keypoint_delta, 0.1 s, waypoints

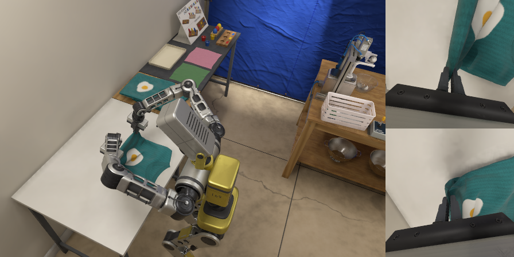R -286 1254 1143, -21 97 10, 89 23 -40, 6. L -388 1255 921, -21 97 10, 89 23 -40, 7. Base. Camera 1385, 3 73 68, 100 -4 0

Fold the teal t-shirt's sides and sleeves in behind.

R473528513498500500506502496 L473527512499500502507503498 B500500499
